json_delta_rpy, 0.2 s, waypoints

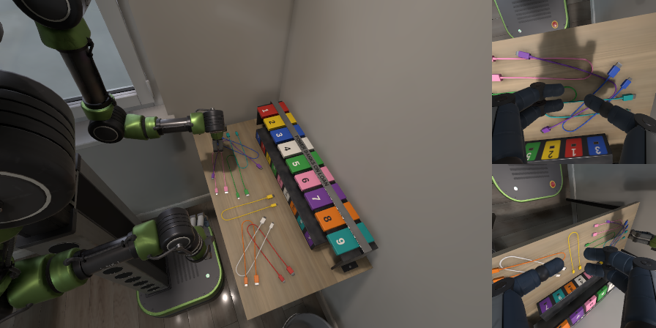R 230 -156 176, 24 53 -81, 0 84 54, 25, tips 0 -22 130, 12 21 130, -12 21 130. L 373 241 86, 0 0 -100, 24 97 0, 25, tips 0 22 129, 12 -21 130, -12 -21 130. Base. Camera 260 -436 910, 20 54 -82, 95 -33 1

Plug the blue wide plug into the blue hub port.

{"right": {"rotation": {"roll": 0.0, "pitch": -0.1, "yaw": 0.0}, "thumb": {"thumb_x": 0.0, "thumb_y": -0.2, "thumb_z": 0.1}, "index": {"index_x": 0.0, "index_y": 0.0, "index_z": -0.3}, "middle": {"middle_x": 0.0, "middle_y": 0.0, "middle_z": -0.3}}, "left": {"position": {"x": 14.5, "y": 21.7, "z": 0.4}, "rotation": {"roll": 0.2, "pitch": -0.2, "yaw": 18.0}, "thumb": {"thumb_x": 0.0, "thumb_y": 0.6, "thumb_z": 0.2}, "index": {"index_x": 0.0, "index_y": -0.8, "index_z": -0.1}, "middle": {"middle_x": 0.0, "middle_y": -0.7, "middle_z": -0.1}}}
